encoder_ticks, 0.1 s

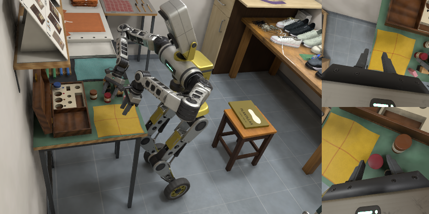R joints 75 67 -96 136 -134 56 50, 396 -170 850, 50 29 -82, 50 -87 0, 62. L joints 113 43 -100 123 -94 78 71, 419 121 985, 37 -6 -93, -17 -99 0, 38. Torso joints 354. Base. Camera 875 1111 1965, -43 -63 -65, -88 45 14
2907,2815,961,3594,520,2683,2620,62,3331,2537,909,3450,978,2940,2860,38,354,0,0,2048

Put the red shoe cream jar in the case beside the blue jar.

2906,2815,960,3594,519,2684,2620,37,3331,2537,909,3450,978,2940,2860,38,354,0,0,2048
